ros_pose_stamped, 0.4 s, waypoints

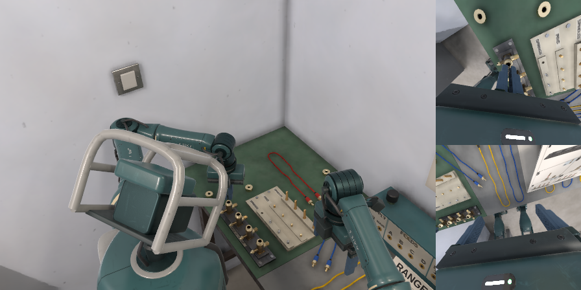R 413 -51 267, 0 0 -100, 0 -100 0, 110. L 324 368 99, 0 0 -100, 84 -54 0, 5. Base. Camera -5 -517 1096, 26 73 -64, 92 -39 -8
right_pose: {position: {x: 0.4133, y: -0.0511, z: 0.2672}, orientation: {x: -1.000, y: 0.000, z: 0.000, w: 0.000}}
right_gripper: {position: 0.1100}
left_pose: {position: {x: 0.3236, y: 0.3681, z: 0.0986}, orientation: {x: -0.878, y: -0.479, z: 0.001, w: 0.001}}
left_gripper: {position: 0.0052}
base: {forward: 0.0000, left: 0.0000, turn_left: 0.000}

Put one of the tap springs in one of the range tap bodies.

right_pose: {position: {x: 0.4133, y: -0.0510, z: 0.2673}, orientation: {x: -1.000, y: 0.000, z: 0.000, w: 0.000}}
left_pose: {position: {x: 0.3233, y: 0.3681, z: 0.0895}, orientation: {x: -0.878, y: -0.479, z: 0.001, w: 0.001}}
left_gripper: {position: 0.0000}
